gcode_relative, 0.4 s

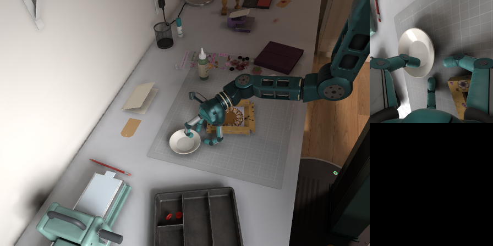R 488 138 763, 41 42 -81, -56 -59 -58, 51, tips 0 -33 137, 30 17 136, -29 17 136. Camera 228 733 1596, 29 -59 -75, -94 -33 -11

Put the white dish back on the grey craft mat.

G91 G1 X-1.5 Y-1.6 Z12.2 A-0.3 B0.4 C0.0 S47.3
M100 (index) -1.4 -0.2 -0.3
M100 (middle) 1.9 -0.6 -0.3
